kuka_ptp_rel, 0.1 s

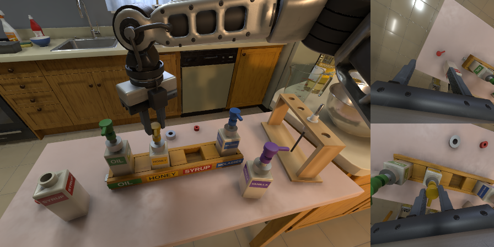R joints 113 14 -102 92 -68 83 46, 418 -5 176, 1 0 -100, 47 -88 1, 26. L joints 119 68 -95 99 -75 110 -132, 398 360 255, 0 0 -100, 26 -97 0, 72. Torso joints 402. Base. Camera 121 -18 425, 75 -16 -64, -21 -98 0

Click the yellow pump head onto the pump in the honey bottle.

R: PTP_REL {A1 0.12, A2 -0.03, A3 0.10, A4 -0.11, A5 0.13, A6 0.17, A7 -0.06}
R: GRIP(17.9)
